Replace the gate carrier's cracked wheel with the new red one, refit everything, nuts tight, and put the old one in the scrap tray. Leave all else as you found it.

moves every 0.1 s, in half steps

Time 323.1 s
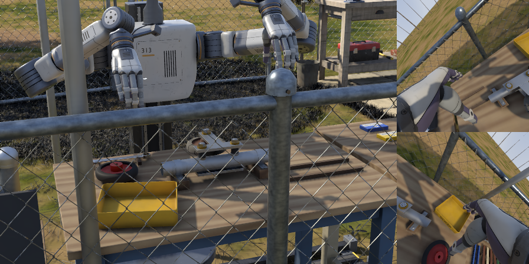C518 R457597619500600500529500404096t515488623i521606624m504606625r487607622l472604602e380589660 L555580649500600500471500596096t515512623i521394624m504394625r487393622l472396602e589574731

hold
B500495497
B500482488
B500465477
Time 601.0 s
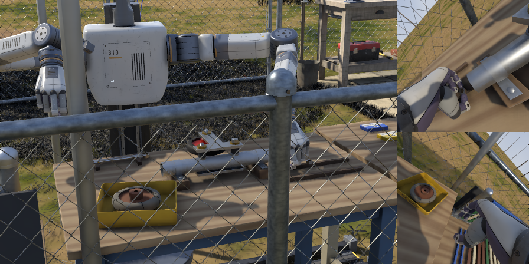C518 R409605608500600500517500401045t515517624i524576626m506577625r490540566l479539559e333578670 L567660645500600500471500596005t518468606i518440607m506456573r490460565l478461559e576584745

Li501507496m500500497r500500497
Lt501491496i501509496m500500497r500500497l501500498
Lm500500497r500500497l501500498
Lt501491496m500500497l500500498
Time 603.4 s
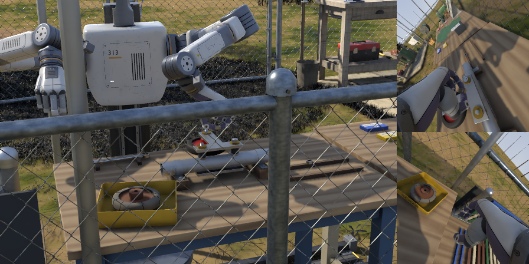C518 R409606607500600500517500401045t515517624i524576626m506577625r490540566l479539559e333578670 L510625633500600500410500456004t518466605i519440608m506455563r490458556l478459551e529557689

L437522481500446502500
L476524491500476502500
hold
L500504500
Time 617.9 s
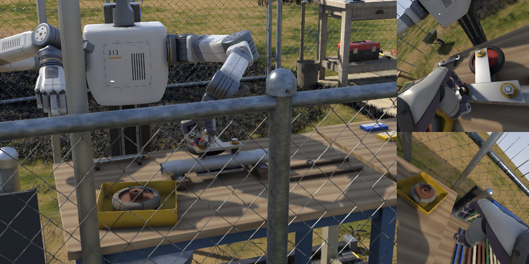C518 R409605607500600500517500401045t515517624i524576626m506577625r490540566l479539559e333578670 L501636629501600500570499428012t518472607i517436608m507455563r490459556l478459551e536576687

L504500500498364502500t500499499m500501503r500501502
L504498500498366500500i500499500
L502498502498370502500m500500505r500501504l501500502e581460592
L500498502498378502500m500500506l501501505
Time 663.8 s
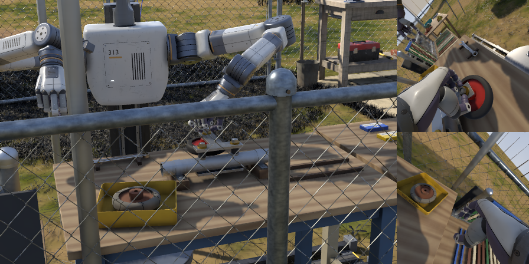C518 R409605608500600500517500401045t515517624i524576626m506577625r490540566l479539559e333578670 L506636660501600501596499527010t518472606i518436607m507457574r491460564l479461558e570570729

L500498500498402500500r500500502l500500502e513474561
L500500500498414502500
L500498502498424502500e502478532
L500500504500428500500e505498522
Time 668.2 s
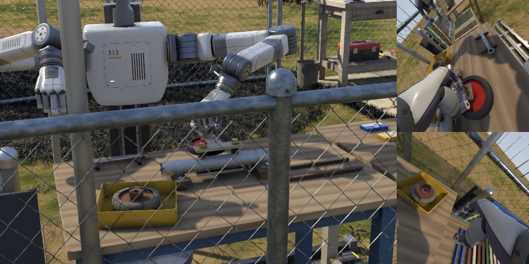C518 R409606608500600500517500401045t515517624i524576626m506577625r490540566l479539559e333578670 L506636660500600500588499547004t518467606i518440608m507456563r490457556l478458551e574579737

L498500500500614500500
L498502500500626500500
L498500500500630500500e453506394
L498500502500634500500
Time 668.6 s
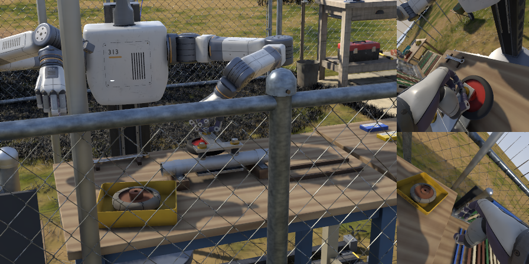C518 R409605607500600500517500401045t515517624i524576626m506577625r490540566l479539559e333577670 L505636660500600500598500478004t518467606i518440608m507456563r490457556l478458551e568584721

L498500502500636500500e435486395
L498500502500638500500
L498500502500636500500e434480419
L498500502500634500500e432458429
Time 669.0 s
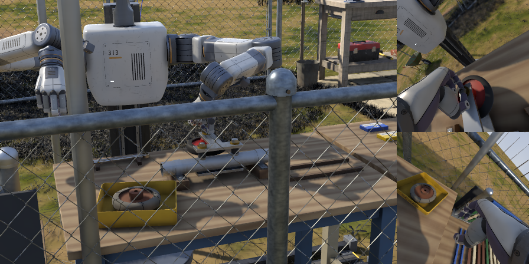C518 R409605607500600500517500401045t515517624i524576626m506577625r490540566l479539559e333578670 L505636660499600500534500406004t518467606i518440608m507456563r490457556l478458551e556583703

L500500504500636498500e433422445
L500500504500636498500e438410461
L502500504500618498500e455430478
L502500502500570498500
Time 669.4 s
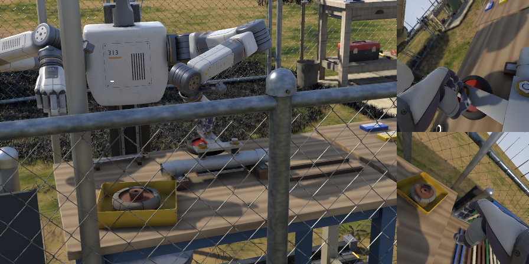C518 R409606607500600500517500401045t515517624i524576626m506577625r490540566l479539559e333578670 L505636661500600500460500408004t518467606i518440608m507456563r490457556l478458551e545569695

hold
L500500500500504500500
L500500500
hold
Li501506497
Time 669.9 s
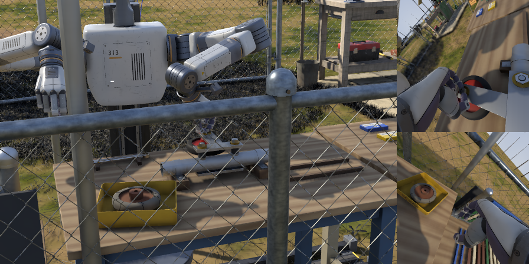C518 R409605607500600500517500401045t515517624i524576626m506577625r490540566l479539559e333578670 L505636661500600501449500414004t518467606i518440608m507456563r490457556l478458551e544568695

L500500500498496500500t500498499i501503499
L500498500500488500500t500501500i500499500
L500498498500450500500t500503501i500497500e508502506
L500500498500408500500t500504500i499496500
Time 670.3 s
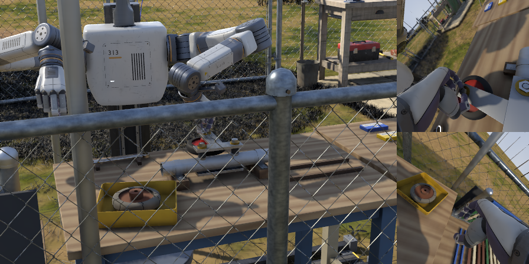C518 R409605607500600500517500401045t515517624i524576626m506577625r490540566l479539559e333578670 L505636661500600500468500405008t518469607i518438608m507456563r490457556l478458551e544568695

L500500498500376500500e535510528
L502500498500370500500
L502498496500368500500i500499500m500501503r500502502l500501502e559508559
L502500498500368500500m500501506r500503504l501503503e563506569
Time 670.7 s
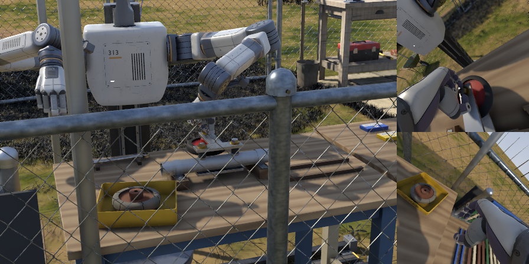C518 R409606607500600500517500401045t515517624i524576626m506577625r490540566l479539559e333578670 L505636660501600500541500409011t518472607i517435608m507456563r490457556l478458551e553570702

L502500498500366500500m500502507r500502506l500501504
L502500500498366500500m500500506r500501504l500501503e569500599
L502498500498366502500m499500505l501500505
L504498500498368502500r500500502e553492608
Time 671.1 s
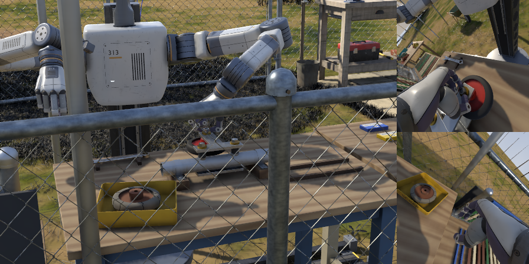C518 R409605608500600500517500401045t515517624i524576626m506577625r490540566l479539559e333578670 L505636660501600501599500485011t518472607i518435608m506457572r490460562l479461557e565570719

L502500500498378502500m500500503r500500502l501500504
L502500502498390500500r500500502l500500502
L500500502498402500500r500500502e515474565
L500498502498412500500r500500502
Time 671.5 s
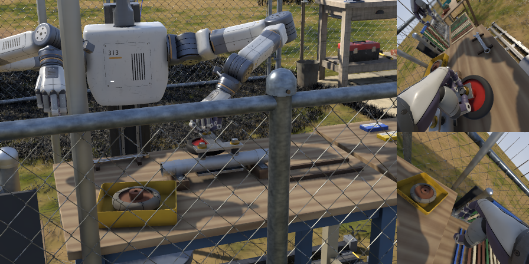C518 R409605608500600500517500401045t515517624i524576626m506577625r490540566l479539559e333578670 L506636660500600500588499547011t518472607i518435608m507457574r490460564l479461559e571568735

L500498502500424500500r500500502
L500500502500428500500e499478520
L500500502500430500500e505500514
L500500502500428500500e508526504
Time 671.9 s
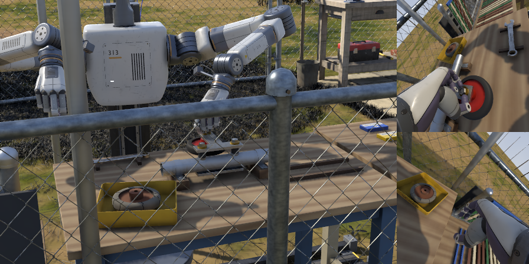C518 R409605608500600500517500401045t515517624i524576626m506577625r490540566l479539559e333578670 L506636660500600500551500586011t518472607i518435608m507457574r490460566l479461559e571563740

L500500500500424500500e508538490
L502500498500422500500e505540478
L502500498500408500500e496542452
L500500500500394500500e482526425
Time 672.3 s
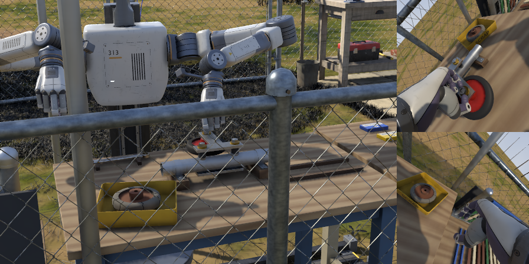C518 R409605608500600500517500401045t515517624i524576626m506577625r490540566l479539559e333578670 L506636660500600501498499600011t518472607i518435608m507457574r490460566l479461559e572571736

L498500502500378500500
L498500502500370500500e436472375
L498500500500368498500e420460372
L498500502502368498500
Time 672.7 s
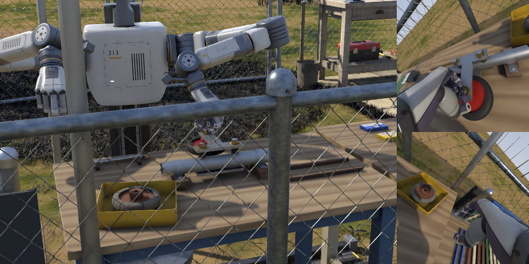C518 R409606607500600500517500401045t515517624i524576626m506577625r490540566l479539559e333578670 L506636661499600499424500565011t518472607i518435608m507457574r490460566l479461559e562568715

L496500502502366498500e409458398
L496500502504368498500e408444420
L498498500502396498500e425444448
L498498500502444498500
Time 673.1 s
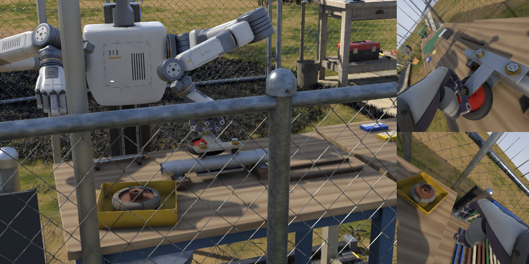C518 R409606607500600500517500401045t515517624i524576626m506577625r490540566l479539559e333578670 L505636661500600500400500494011t518472607i518435608m507457574r490460566l479461559e546560700

L500500502
L502502502502498500500
hold
Lt500495500i501505500
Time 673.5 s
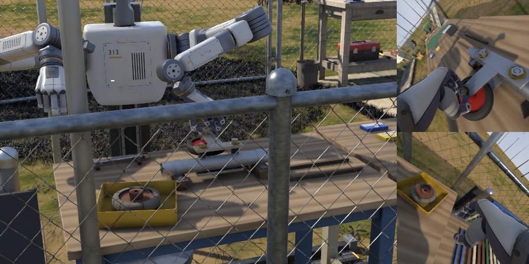C518 R409605608500600500517500401045t515517624i524576626m506577625r490540566l479539559e333577670 L506636661500600500400500491011t518472607i518435608m507457574r490460566l479461559e545559699

hold
Li501506500
Lt500502499i500501499
L500500500500502500500t500500498i500503498m500499499r500500499
L500500500500506500500t500496498i500505497m500500497r500500497l500500497
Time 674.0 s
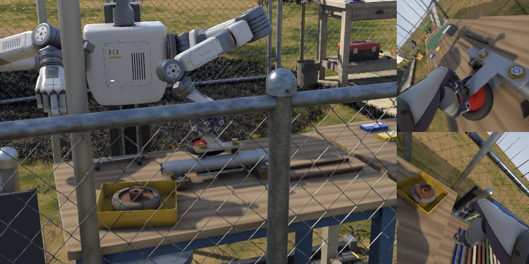C518 R409605608500600500517500401045t515517624i524576626m506577625r490540566l479539559e333577670 L506636661500600500400500491007t518470606i518439608m507457574r490460566l479461559e545559699

L500498500500522500500t500494497i501507496l501500497
L502498500500562502500i501506497m500500497r500500497
L502500500500604502500t500494498i501507497m500500497r500500497l501499498e551492556
L504498500498626500500m500500497l500500498
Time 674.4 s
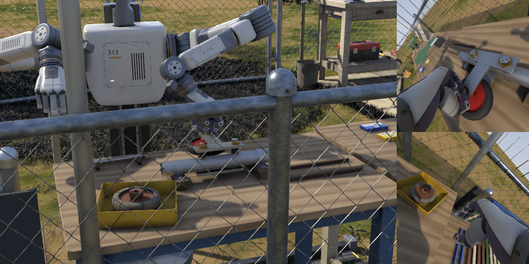C518 R409606607500600500517500401045t515517624i524576626m506577625r490540566l479539559e333578670 L506636661499600501404499527004t518468606i518440607m507457570r490460562l479460556e550558704

L502498500498632500500m500500497r500500497l500500498e577508596
L502500498500632500500m500500497r500500497l500500498
L502500498500630500500e582536622
L502500498498622500500m500500497r500499497l500499498
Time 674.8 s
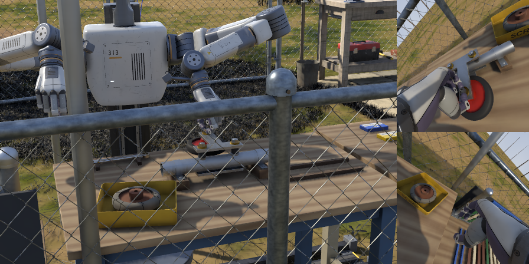C518 R409605607500600500517500401045t515517624i524576626m506577625r490540566l479539559e333578670 L506636661500600501449499586004t518467606i518440608m507457567r490460559l479460554e565562723

L500500498498610502500
L500500498500598502500e532530575
L500500498500590502500i501508496m500499498r500499499l500499499
L500500498500582502500
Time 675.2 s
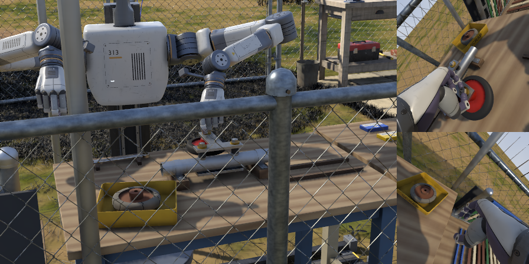C518 R409606607500600500517500401045t515517624i524576626m506577625r490540566l479539559e333578670 L506636660501600501519499598004t518467606i518440608m507457564r490459557l479459552e572568738

L500500498500578502500e511528517
L500500498500578502500m500499499r499499499e510544504
L500500498500580502500e508554490
L500500498500582502500e503552478
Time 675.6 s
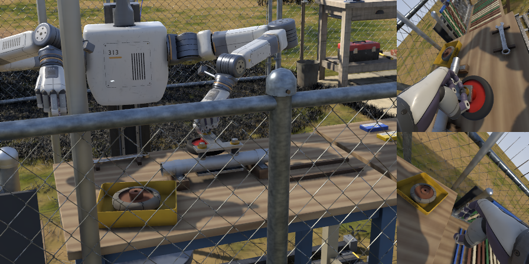C518 R409605608500600500517500401045t515517624i524576626m506577625r490540566l479539559e333577670 L506636660500600501570499572005t518467606i518440608m507455562r490458556l478458551e574575739

L500500498500592500500e496556460
L498500500498604500500
L498500500500616500500
L498500500500626500500
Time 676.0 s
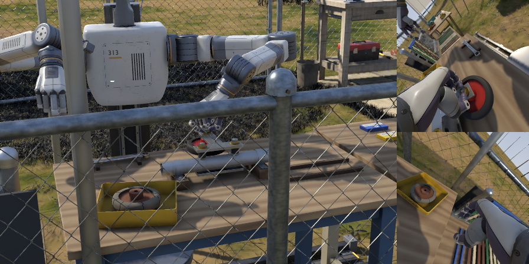C518 R409605608500600500517500401045t515517624i524576626m506577625r490540566l479539559e333578670 L506636660500600500599500514005t518467606i518440608m507455562r490458556l478458551e571583729

L498500500500632500500
L498500500500634500500e441500393
L498500502500634500500e435486399
L498500502500634500500
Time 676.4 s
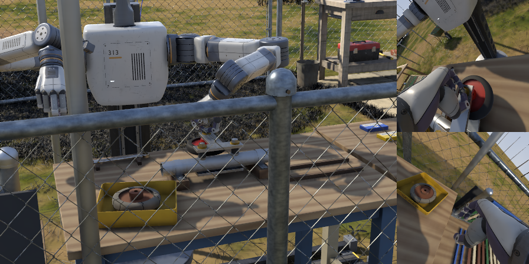C518 R409605607500600500517500401045t515517624i524576626m506577625r490540566l479539559e333577670 L505636660500600500575500434005t518467606i518440608m507455562r490458556l478458551e561584710

L498500502500636498500e434474423
L498500502500636498500e431440433
L500500502500632498500e436416451
L502500502500632498500e444420467
